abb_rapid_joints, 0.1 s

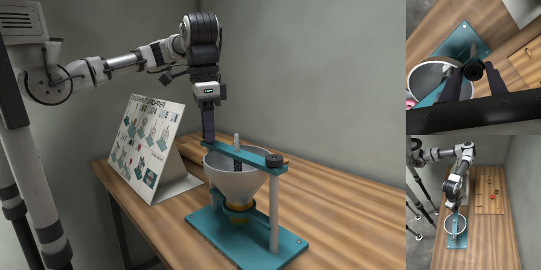R joints 5 97 80 118 80 95 99, 419 -384 221, 0 0 -100, 69 72 0, 40. Torso joints 656. Base. Camera -11 -739 399, 72 62 -31, 63 -77 -8
MoveAbsJ [5.4,96.7,80.4,117.8,79.6,95.3,99.4], vmax, fine, tool0;
g_MoveTo 39.8;
Set_torso [656.3];
Set_base [0.0,0.0,0.0];

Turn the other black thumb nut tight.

MoveAbsJ [5.1,97.9,81.3,117.6,78.5,93.8,72.5], vmax, fine, tool0;
Set_torso [658.1];
